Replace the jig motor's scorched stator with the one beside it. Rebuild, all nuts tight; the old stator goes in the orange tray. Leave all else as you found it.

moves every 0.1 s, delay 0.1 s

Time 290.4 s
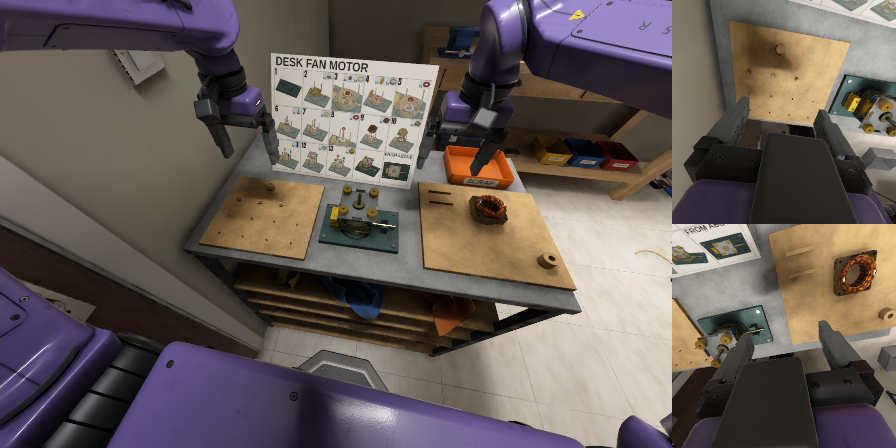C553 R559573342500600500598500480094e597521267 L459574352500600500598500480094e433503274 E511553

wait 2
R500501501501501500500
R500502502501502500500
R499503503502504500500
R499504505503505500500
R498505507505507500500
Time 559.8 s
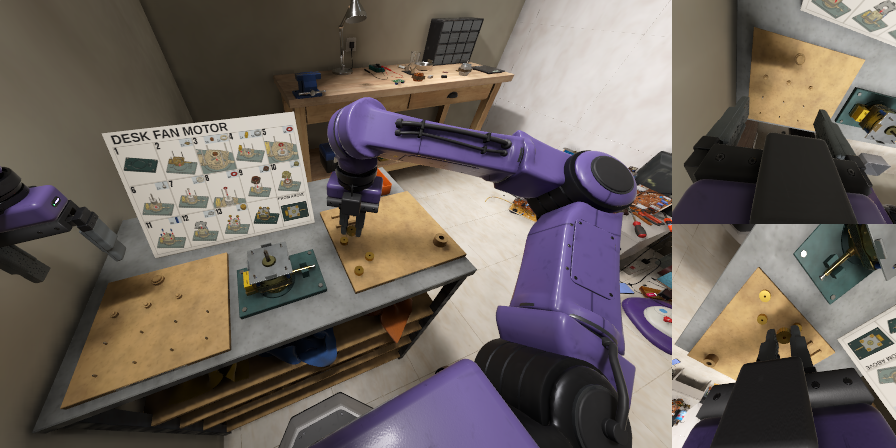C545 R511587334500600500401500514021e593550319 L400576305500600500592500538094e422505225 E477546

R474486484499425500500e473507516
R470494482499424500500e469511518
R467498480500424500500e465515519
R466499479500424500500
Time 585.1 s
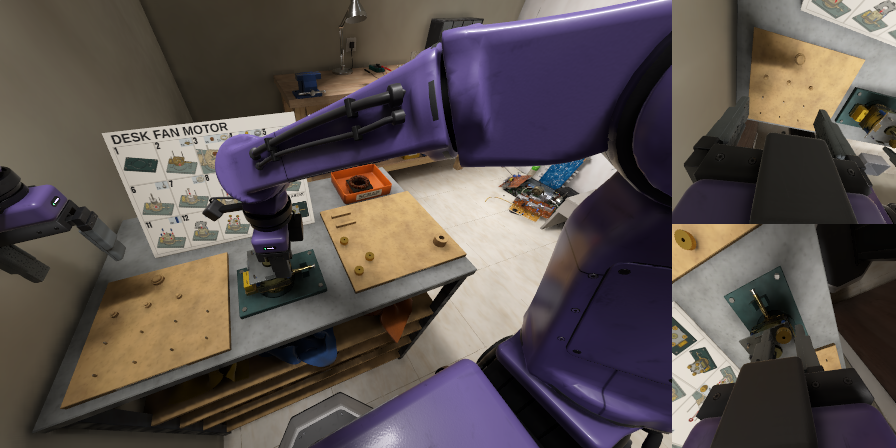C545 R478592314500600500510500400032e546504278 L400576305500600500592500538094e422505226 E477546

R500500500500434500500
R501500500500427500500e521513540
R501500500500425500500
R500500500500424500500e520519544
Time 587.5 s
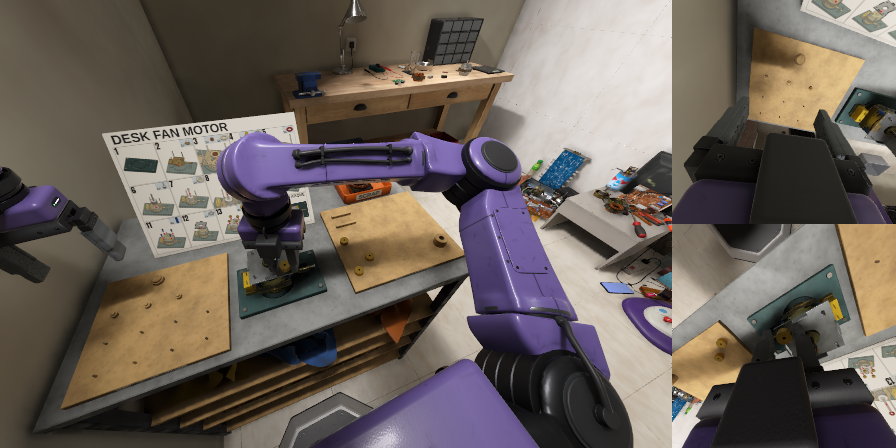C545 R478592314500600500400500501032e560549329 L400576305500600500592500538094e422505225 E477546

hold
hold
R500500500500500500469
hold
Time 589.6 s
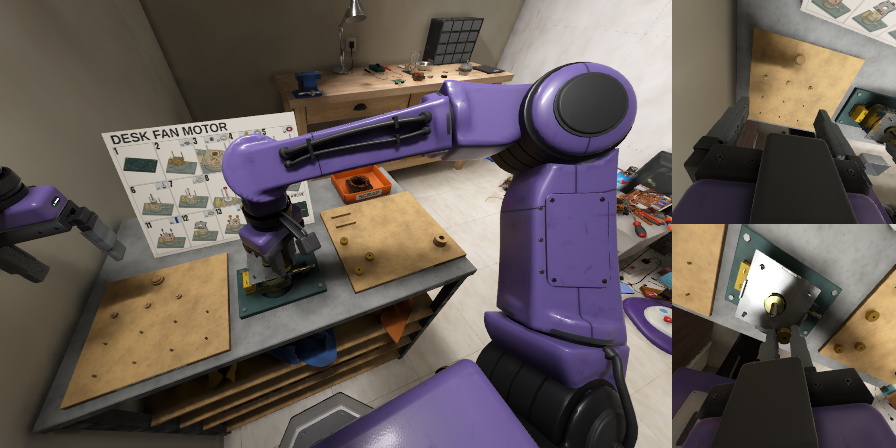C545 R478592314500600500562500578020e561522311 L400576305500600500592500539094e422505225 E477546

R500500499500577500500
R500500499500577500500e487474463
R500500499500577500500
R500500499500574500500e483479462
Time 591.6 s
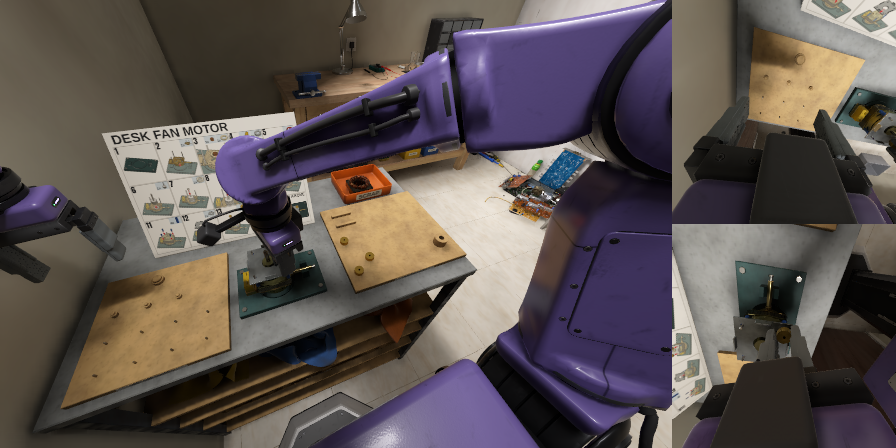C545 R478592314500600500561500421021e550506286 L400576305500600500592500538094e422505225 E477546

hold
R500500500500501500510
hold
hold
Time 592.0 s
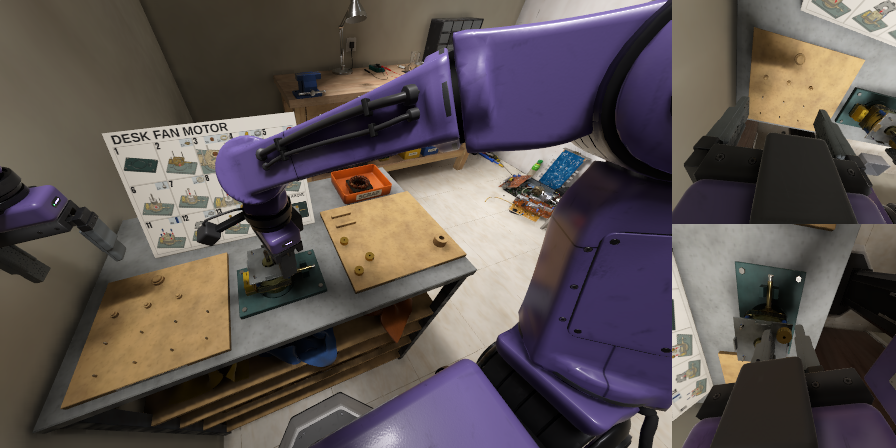C545 R478592314500600500561500421031e550506285 L400576305500600500592500538094e422505225 E477546

hold
R501497500500499500500
R501486500500493500500
R502475500500484500500e515503509
R510473502500468500500e530511528
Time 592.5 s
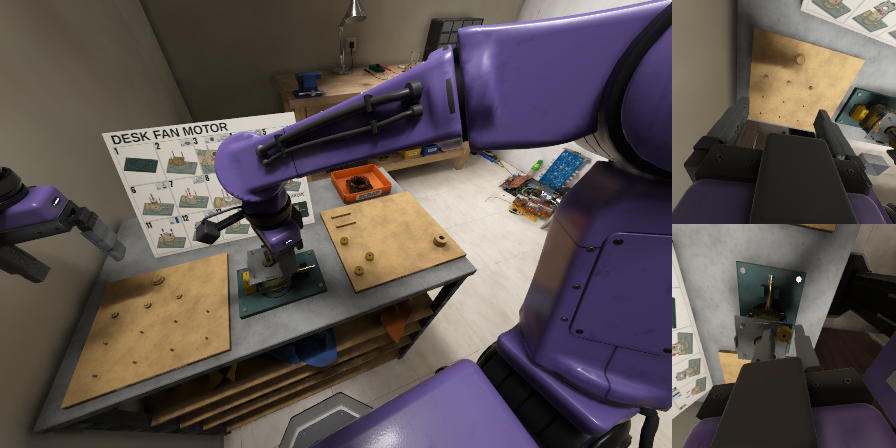C545 R478590314500600500563500423031e551506285 L400576305500600500592500538094e422505225 E477546

R520478504500452499500e543522545
R530487508500439500500e550528550
R537494511500431500500e552532545
R540498512500427500500e551534538
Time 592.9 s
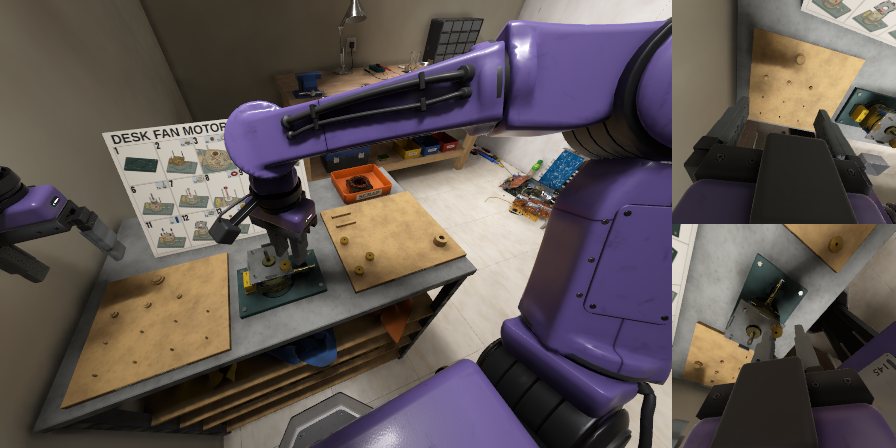C545 R483584315500600500589500455031e562510296 L400576305500600500592500538094e423505225 E477546

R541499511500426500500e548537531
R541500511500425499500e546539526
R542500511500425499500e544540521
R542501511500425499500e542537515
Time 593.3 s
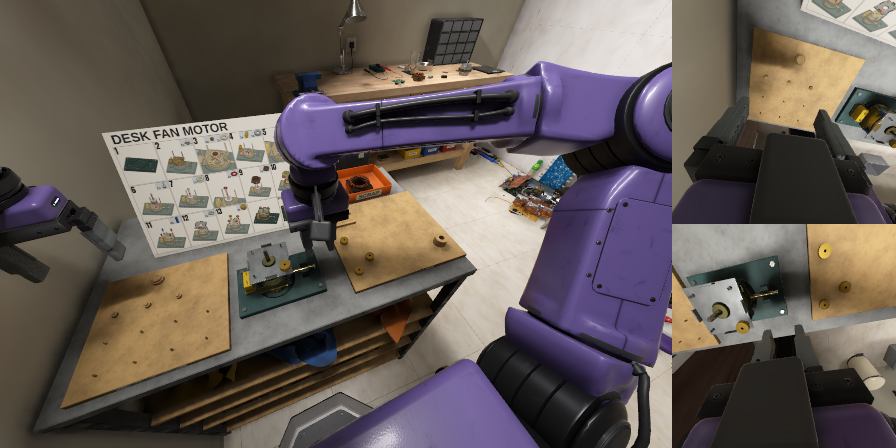C545 R497583319499600500591501542031e578521307 L400576305500600500592500538094e422505225 E477546

R542501510500425499500e540537510
R539504509500425499500e535537508
R535509508500425499500e531539508
R529520507500429499500e526540509
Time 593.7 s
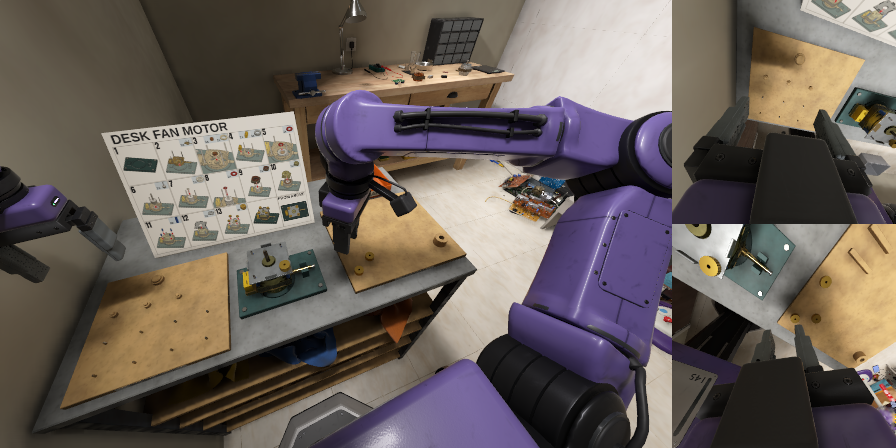C545 R508583321500600500541500591031e591534311 L400576305500600500592500538094e422505225 E477546

R522532505500433499500
R515542503500441499500
R508546501500449500500
R503535500500465500500
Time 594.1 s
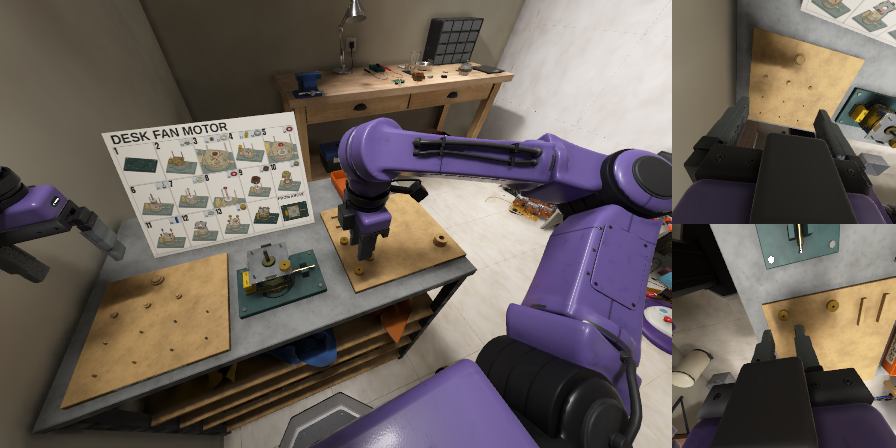C545 R516593324500600500462500592031e599546314 L400576305500600500592500538094e422505225 E477546

hold
R500508500
hold
hold
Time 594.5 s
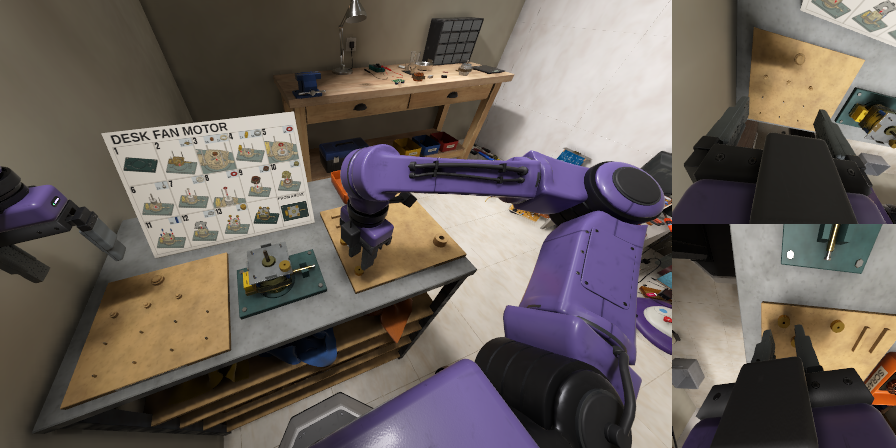C545 R517600324500600500442500581031e600552315 L400576305500600500592500538094e422505225 E477546

hold
R500513500
R500525500
R500532499
R500531499e501514504
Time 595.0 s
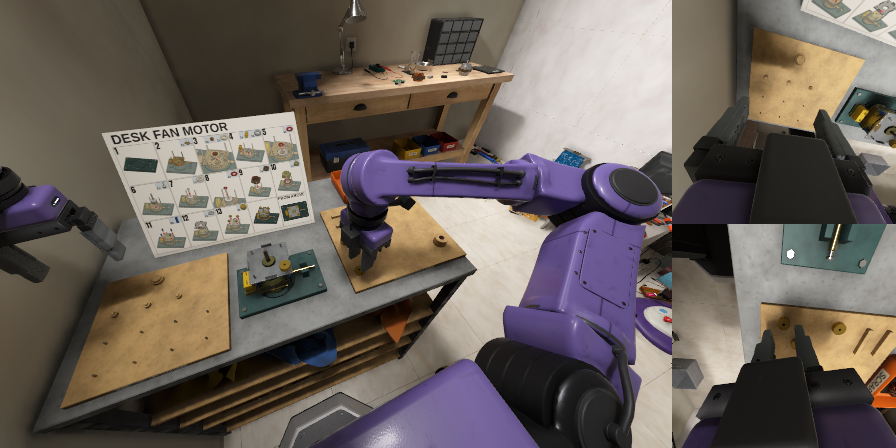C545 R517603324500600500441500581031e600553316 L400576305500600500592500538094e422505226 E477546

R500522500e501512503
hold
R500504500
hold
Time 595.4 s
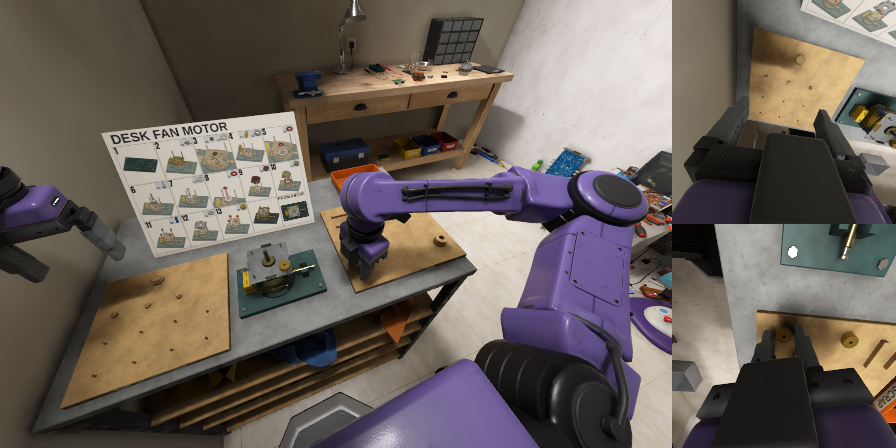C545 R517611324500600500441500581031e600556316 L400576305500600500592500538094e422505225 E477546

hold
R500500500500499500469
hold
hold
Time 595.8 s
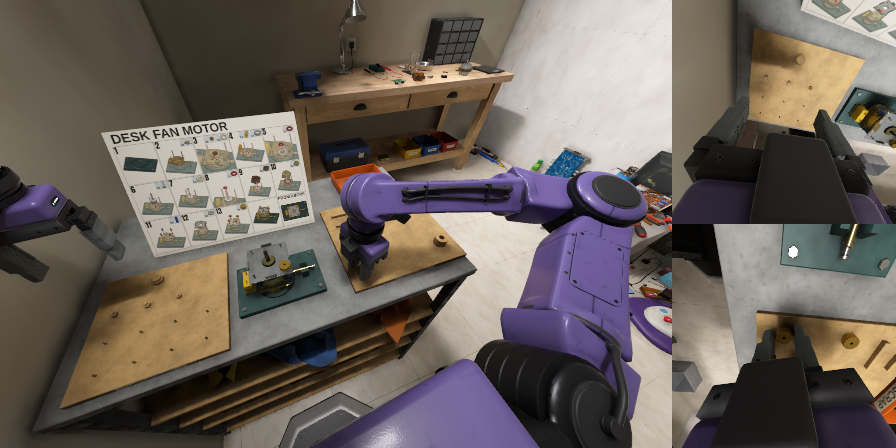C545 R517611324500600500441500581020e601556317 L400576305500600500592500539094e422505225 E477546

hold
R500497500500499500500
R500482500500491500500
R500464500500481500500
R500446500500467500500
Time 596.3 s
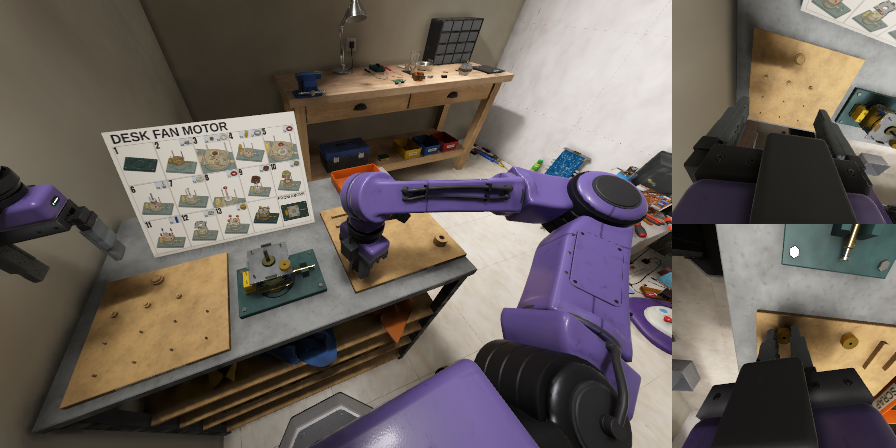C545 R517610324500600500439500579020e601556316 L400576305500600500592500538094e422505225 E477546

R499435499500456500500e494481498
R493435499500448500500e487481502
R485443500500442500500e479483508
R473460500500434500500e468489516
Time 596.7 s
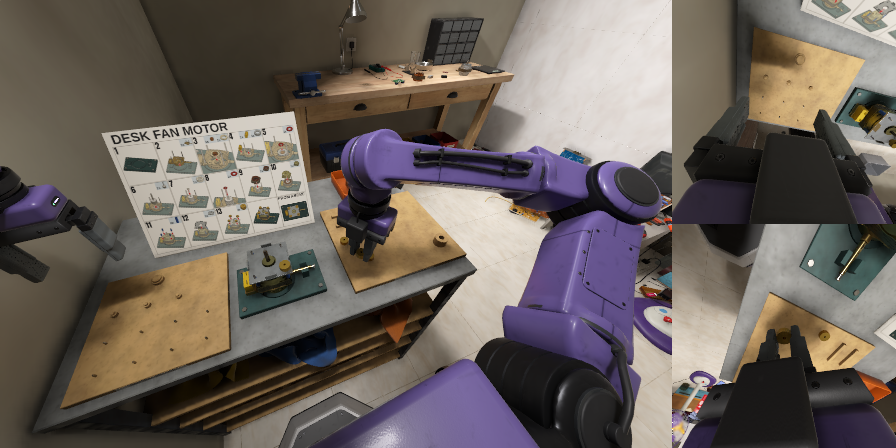C545 R517593324500600500412500548020e599551316 L400576305500600500592500538094e422505226 E477546

R462475500500428500500e458497523
R453488499500423500500e450505527
R448496499500421500500e444512528
R445499499500421500500e440516526
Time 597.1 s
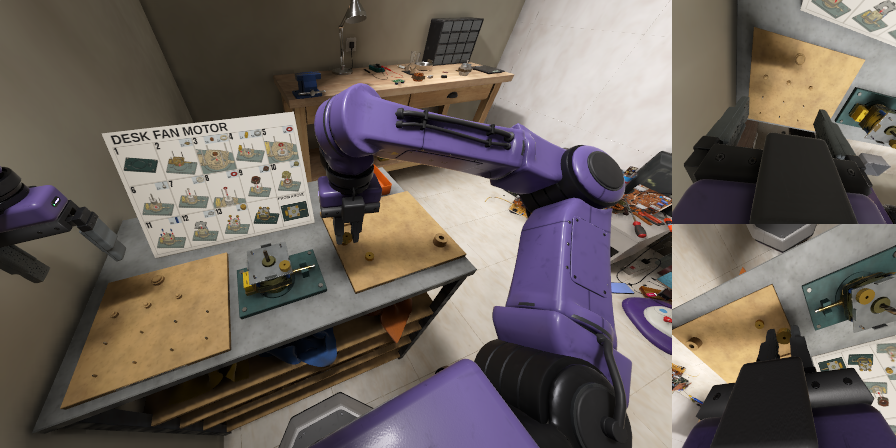C545 R509582324500600500401500486020e588548322 L400576305500600500592500538094e422505225 E477546

R444500499499420501500e437521523
R443501499499420501500e436525519
R443501499499420501500e438519512
R443502499500421501500e441513506
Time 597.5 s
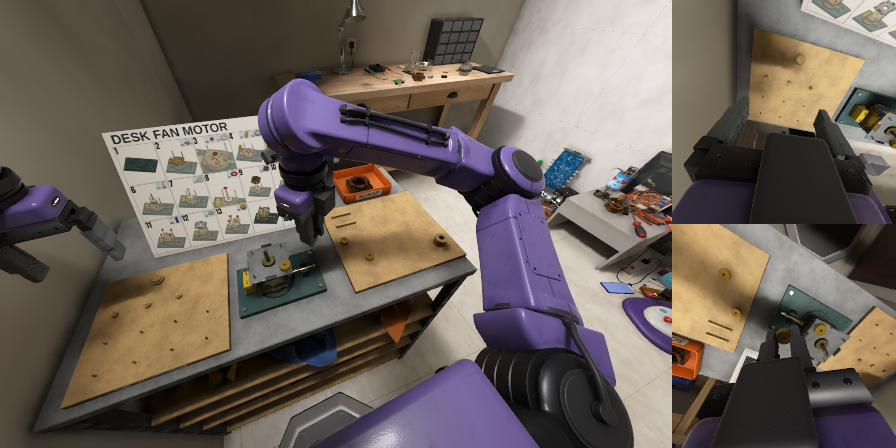C545 R490581324501600500456500410020e568553329 L400576305500600500592500538094e422505225 E477546

R443501499500421501500e442511501
R444501499500420501500
R445503499500422501500
R454510499500434501500
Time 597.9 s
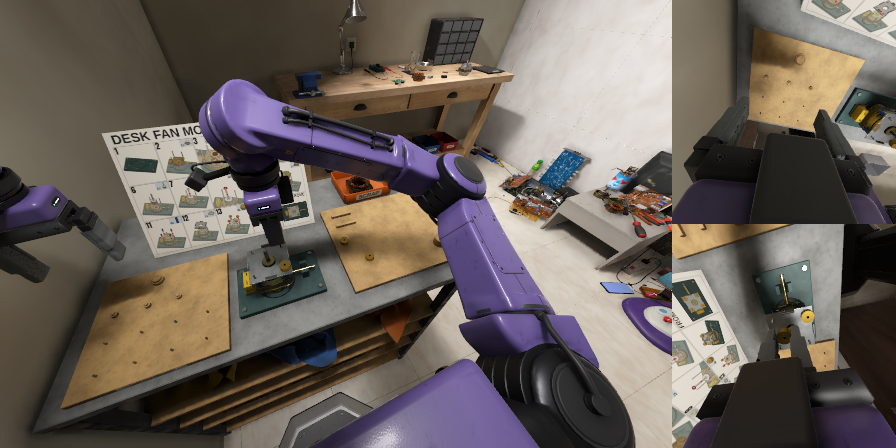C545 R472582324501600499540499408020e549557331 L400576305500600500592500538094e422505225 E477546

R466518499500450501500
R480521500500469501500
R491520500
R497513500
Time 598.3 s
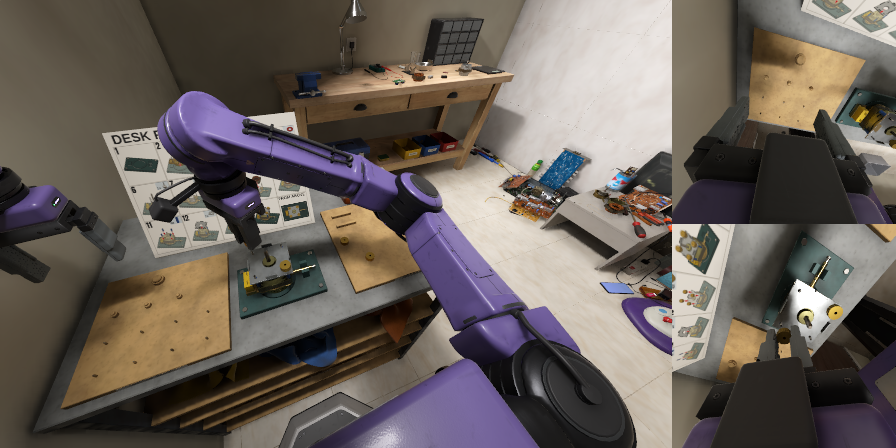C545 R460586323500600499586499448020e536566329 L400576305500600500592500538094e423505225 E477546

hold
hold
R500501500
hold
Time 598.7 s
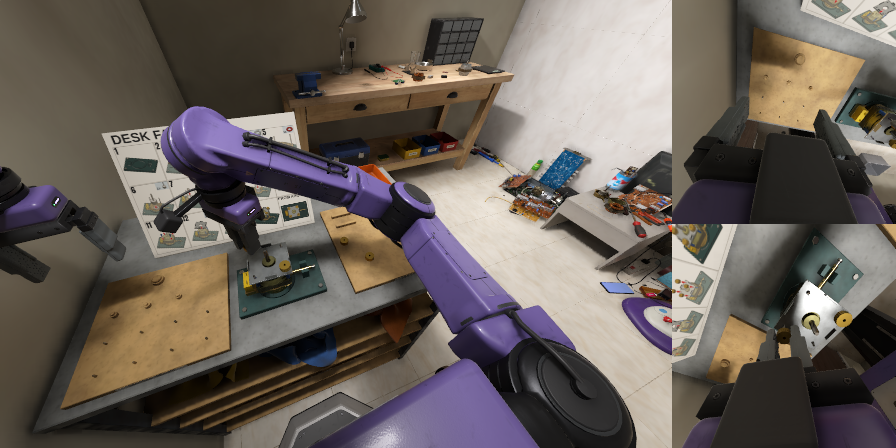C545 R459589323500600500588500453020e535570329 L400576305500600500592500538094e422505225 E477546

hold
R500501500
R499502500
R499504500
R500506500
R500508500
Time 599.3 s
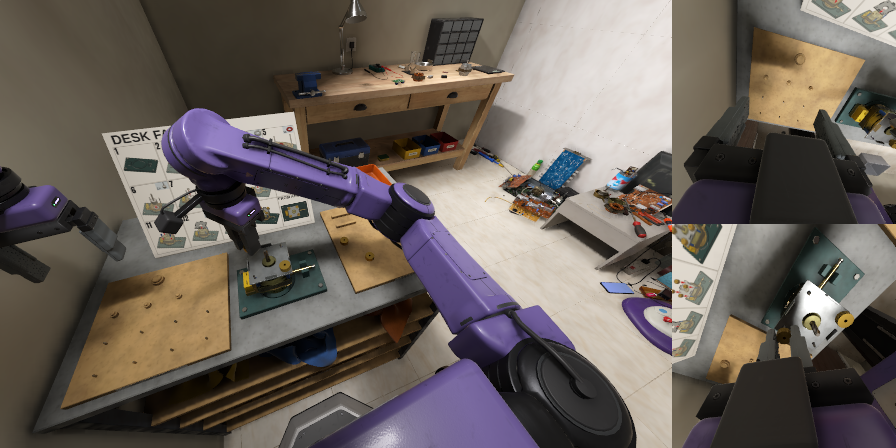C545 R459590324500600500588500453020e535570329 L400576305500600500592500538094e422505225 E477546

R500508500
hold
hold
hold
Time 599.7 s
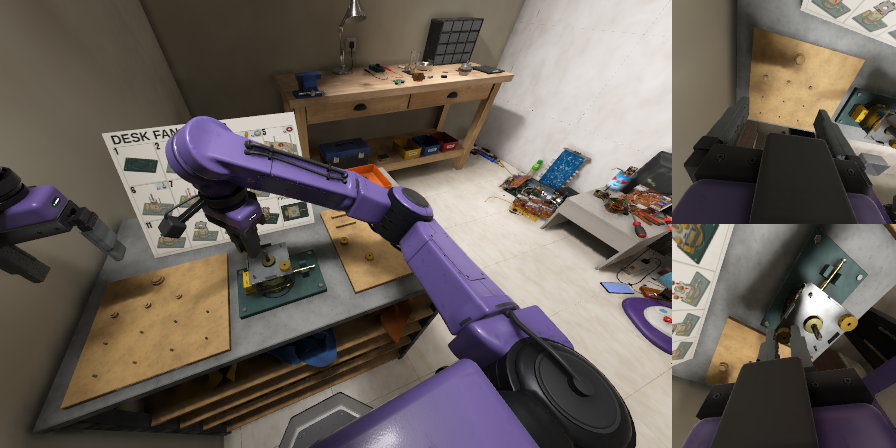C545 R459592324500600500588500453021e534572329 L400576305500600500592500538094e422505225 E477546

hold
R500501500500524500500
R500501500500548500500e507486502
R500501500500568500500
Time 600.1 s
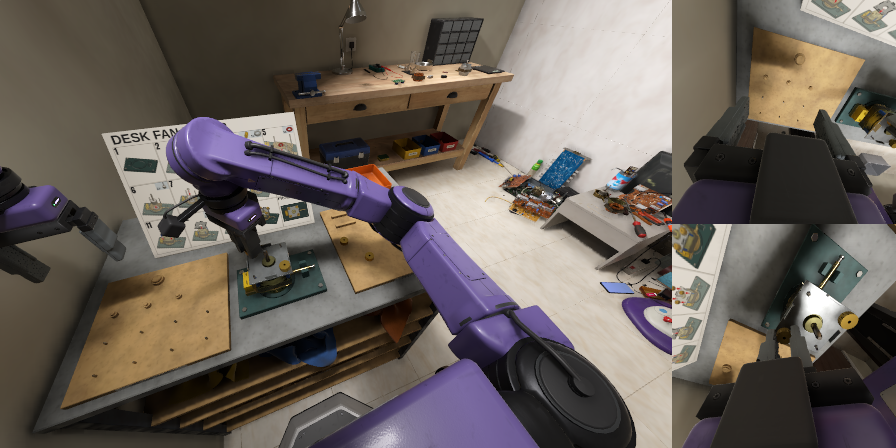C545 R459592324500600500586500449020e535572329 L400576305500600500592500538094e422505225 E477546

R500501500500576500500e511475501
R500501500500579499500
R500501499500579499500
R500501499500580499500e509467496
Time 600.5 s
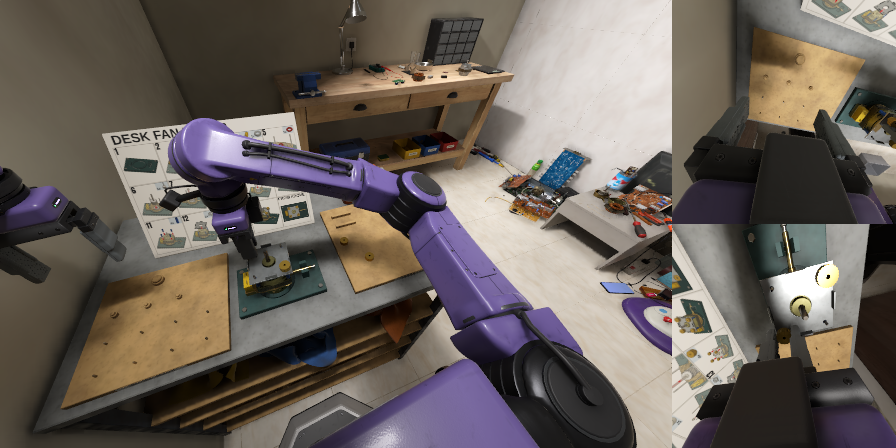C545 R459592324500600500516500401020e538564330 L400576305500600500592500539094e422505225 E477546

R500501499500580500500
R500501499500580500500
R500501499500579500500e507467491
R500501499500579500500
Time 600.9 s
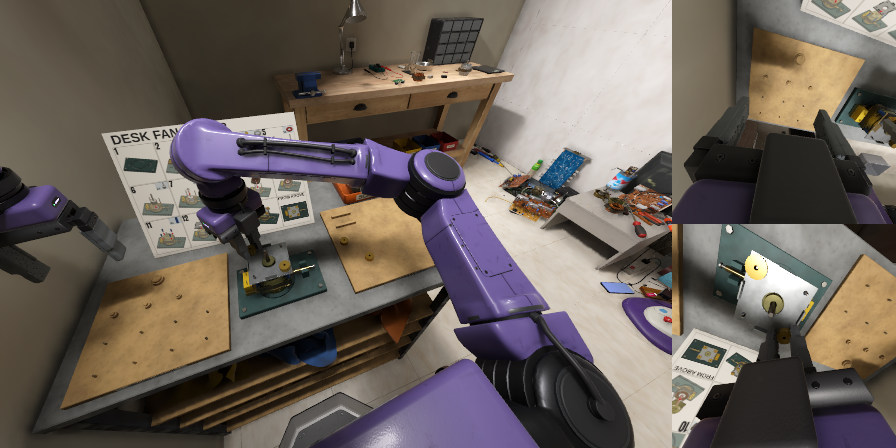C545 R459592324500600500435500424020e541553328 L400576305500600500592500538094e422505225 E477546

R500501499500579500500e504469488
R500501499500580500500
R500501499500580500500e501469485
R499501499500580500500
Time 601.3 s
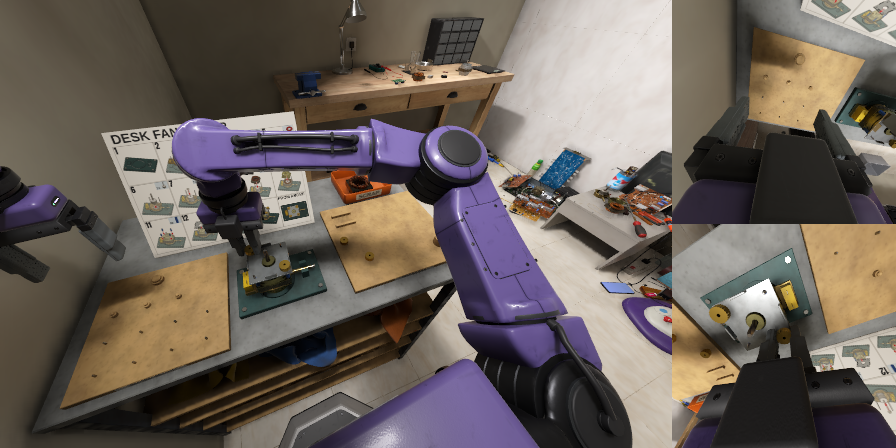C545 R459592324500600500400500500020e542543324 L400576305500600500592500539094e422505225 E477546

R499501499500580500500e498471482
R499501499500580500500
R499501499500580500500
R499501499500579500500e495471476
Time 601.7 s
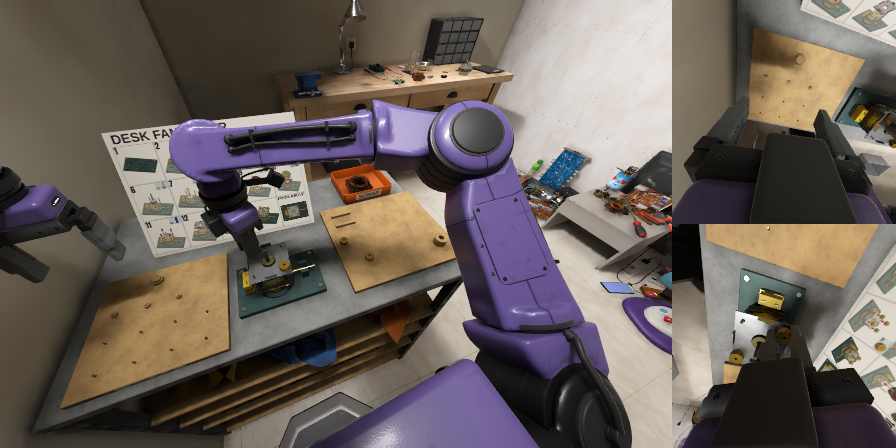C545 R459592324500600500435500576020e542533319 L400576305500600500592500538094e422505225 E477546

R499501499500579500500
R499501499500579500500e492475474
R499501499500580500500
R499501499500580500500
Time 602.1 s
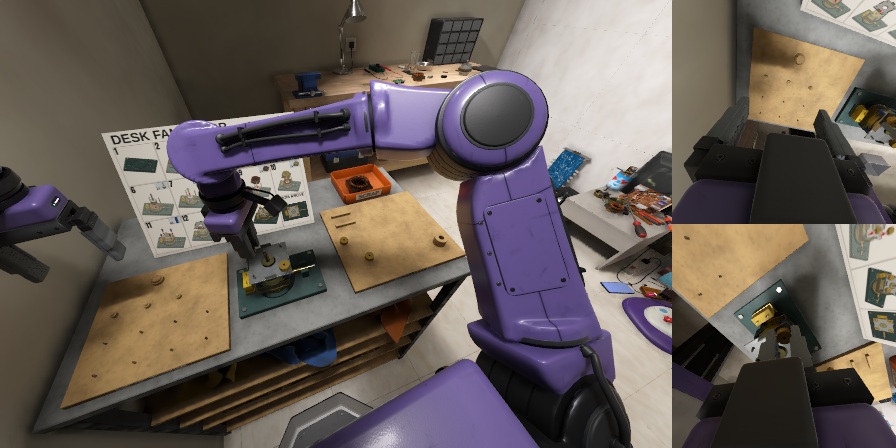C545 R459592324500600500505500600020e541524311 L400576305500600500592500538094e422505225 E477546

R499501499500580500500e487478468
R499501499500580500500
R499501500500580500500
R499501500500579500500
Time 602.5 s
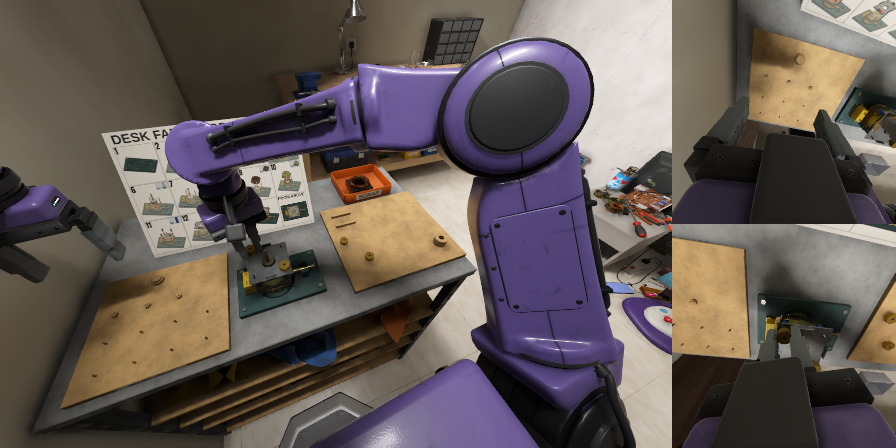C545 R459592324500600500586500552020e537517301 L400576305500600500592500538094e422505225 E477546

R499501500500579500500e482488466
R499501500500579500500e484492470
R499501500500580500500e488495479
R500501500500580499500e490497484
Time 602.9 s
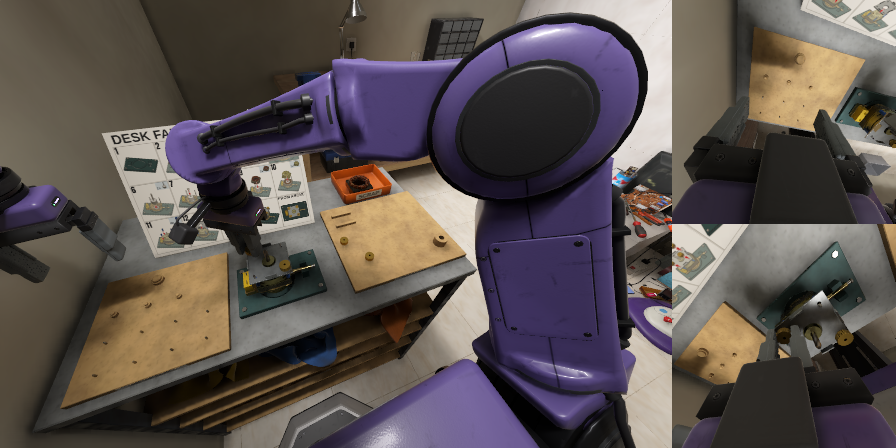C545 R459592324500600500595500468020e532513291 L400576305500600500592500538094e422505226 E477546

R500501500500580499500
R500501500500579499500e485497475
R500501500500575499500
R500501500500555499500
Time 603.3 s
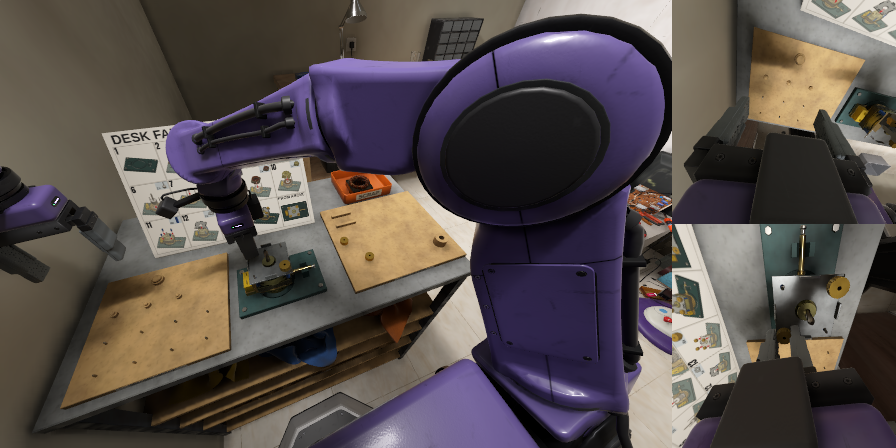C545 R459592324500600500537500407020e528511284 L400576305500600500592500538094e422505225 E477546

R500501499501532500500
hold
hold
R500501499500501500500
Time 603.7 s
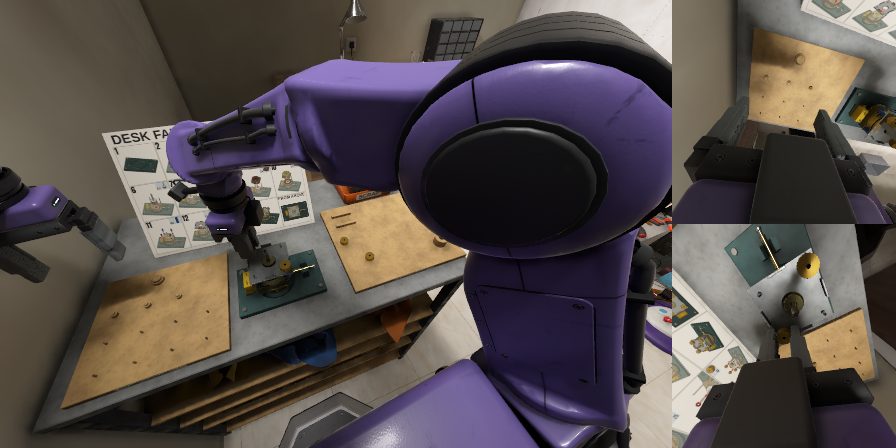C545 R459592324500600500500500400020e525511279 L400576305500600500592500538094e422505225 E477546

hold
R500501500500499500511
R500501499500494500500
R500501500500485500500
